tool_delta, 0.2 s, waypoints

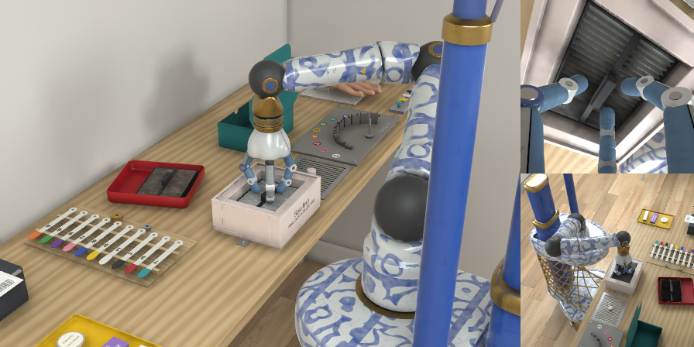R 4 743 1310, 0 100 2, 87 1 -48, 39, tips 0 -32 146, 22 13 146, -22 13 146. Base. Camera 815, -1 47 88, 100 2 0

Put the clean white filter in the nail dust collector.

R500500482500500500473t500516495i483490492m518489492 B500500500
